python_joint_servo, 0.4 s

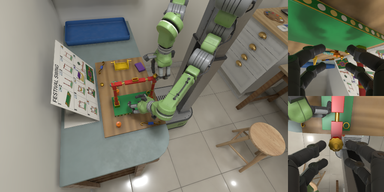R joints -59 11 63 42 66 -154 -149, 335 229 263, 0 1 -100, 7 -100 -1, 32, tips 19 -24 147, 18 24 147, -18 24 147, -18 -23 147. L joints 38 -22 59 46 83 -111 -154, 462 264 86, 37 -64 -67, 86 50 0, 36, tips 18 26 147, 18 -26 146, -18 -26 146, -18 26 146. Torso joints 810. Base. Camera 579 673 813, -21 -51 -84, -96 27 8
right.servo_j([-1.031, 0.186, 1.091, 0.736, 1.147, -2.690, -2.605])
right.gripper.move(0.032)
right.move_thumb(0.019, -0.024, 0.147)
right.move_index(0.018, 0.024, 0.147)
right.move_middle(-0.018, 0.024, 0.147)
right.move_ring(-0.018, -0.023, 0.147)
left.servo_j([0.666, -0.384, 1.027, 0.811, 1.455, -1.945, -2.685])
left.gripper.move(0.036)
left.move_thumb(0.018, 0.026, 0.147)
left.move_index(0.018, -0.026, 0.146)
left.move_middle(-0.018, -0.026, 0.146)
left.move_ring(-0.018, 0.026, 0.146)
torso.move(0.810)
base.move(0.000, 0.000, 0.000)

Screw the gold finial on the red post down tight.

right.servo_j([-1.032, 0.187, 1.080, 0.744, 1.142, -2.685, -2.618])
right.move_thumb(0.019, -0.025, 0.146)
right.move_index(0.018, 0.024, 0.146)
right.move_middle(-0.018, 0.023, 0.146)
right.move_ring(-0.018, -0.024, 0.147)
left.move_index(0.018, -0.027, 0.146)
left.move_middle(-0.018, -0.025, 0.147)
left.move_ring(-0.018, 0.025, 0.147)
